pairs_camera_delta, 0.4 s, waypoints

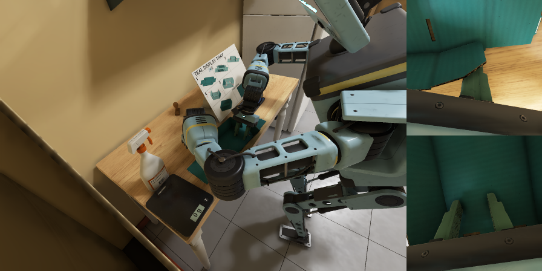R 183 2 893, -16 89 43, -74 -40 54, 40. L -38 72 844, -4 69 73, -84 37 -40, 0. Base. Camera 658, -12 -71 -69

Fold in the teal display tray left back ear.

R: position x=+0 y=+12 z=+11 rotation rx=+0.5 ry=+0.5 rz=-0.7 grip=+1 | L: position x=+78 y=-14 z=-14 rotation rx=-2.4 ry=+6.8 rz=-6.5 | base forward=+0 left=+0 turn_left=+0.0
